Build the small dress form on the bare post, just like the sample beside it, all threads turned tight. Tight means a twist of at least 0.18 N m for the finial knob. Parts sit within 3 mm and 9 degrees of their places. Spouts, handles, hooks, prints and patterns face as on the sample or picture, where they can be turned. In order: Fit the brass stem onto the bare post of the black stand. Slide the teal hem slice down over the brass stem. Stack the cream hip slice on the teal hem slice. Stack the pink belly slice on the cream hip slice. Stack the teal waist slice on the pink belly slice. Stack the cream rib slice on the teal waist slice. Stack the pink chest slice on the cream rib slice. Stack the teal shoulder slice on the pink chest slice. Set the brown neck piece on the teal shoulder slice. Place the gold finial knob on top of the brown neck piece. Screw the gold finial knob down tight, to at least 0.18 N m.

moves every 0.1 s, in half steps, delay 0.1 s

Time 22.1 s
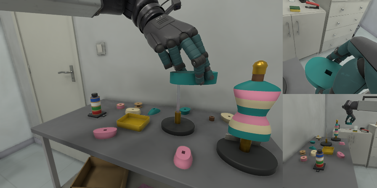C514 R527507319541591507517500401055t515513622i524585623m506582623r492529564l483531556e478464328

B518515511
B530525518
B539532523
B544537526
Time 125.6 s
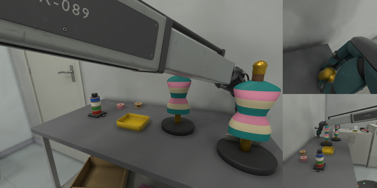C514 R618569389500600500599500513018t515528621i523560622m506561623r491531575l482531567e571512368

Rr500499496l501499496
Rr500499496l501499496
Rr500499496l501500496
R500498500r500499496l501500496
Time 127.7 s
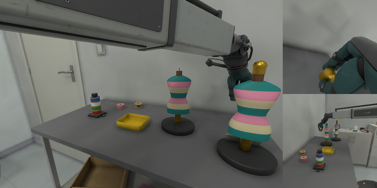C514 R597537385500600499579501561017t515527622i523559622m506560623r492528564l483530556e556483351

R454426498500464500500
R460432499500468500500
R468444501499474503500
R479462501499484503500
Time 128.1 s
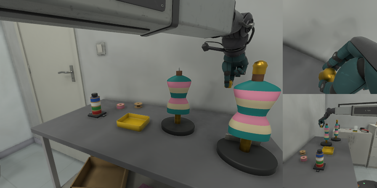C514 R588523384501600499562500579017t515527622i523559622m506560623r492528564l483530556e552471347

hold
hold
hold
hold
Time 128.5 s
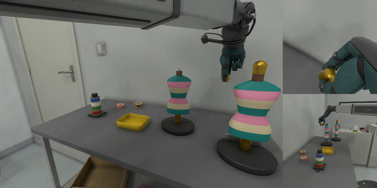C514 R586520384500600499558501581017t515527622i523559622m506560623r492528564l483530556e552469346

hold
R501500502
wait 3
B497503500
B490511500
B481521500
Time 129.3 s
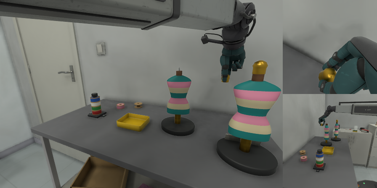C514 R585520384499600499558501581017t515527622i523559622m506560623r492528564l483530556e550469346

B476527501
B476527501
R500500500 B483520500
hold
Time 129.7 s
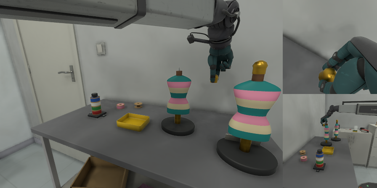C514 R570519380500600499558500581017t515527622i523559622m506560623r492528564l483530556e537469342

hold
hold
hold
hold
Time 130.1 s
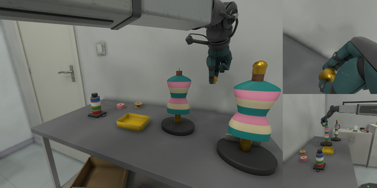C514 R571520380500600499558501581017t515527622i523559622m506560623r492528564l483530556e537469342

hold
hold
R499498503
R492488505500494500500
R482476509500486500500
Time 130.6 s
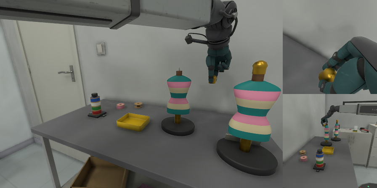C514 R570520380500600499558501582017t515527622i523559622m506560623r492528564l483530556e536469342

R471466511500476500500
R463458512500470500500
R457456511500466500500t501521493i499493498m499490496
R454458510500464500500
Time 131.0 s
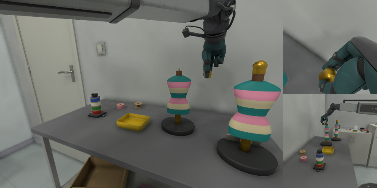C514 R564512382500600499542501591017t515527622i523559622m506560623r492528564l483530556e534462342

R455464507498464501500
R455468504498464501500
R456472502501464502500
R455474500501464502500
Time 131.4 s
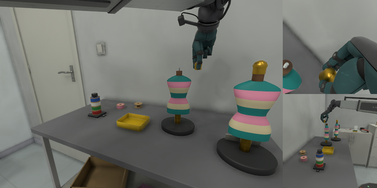C514 R554505384501600499517501598017t515527622i523559622m505561623r492528564l483530556e532456342

R456478497498464501500
R457482496498466501500
R464488495499474503500
R472492496501482502500
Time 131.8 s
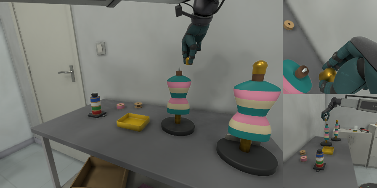C514 R545500383501600499493501600017t515527622i523559622m505561623r492528564l483530556e529453342

R485496498500490500500
hold
hold
R501500502
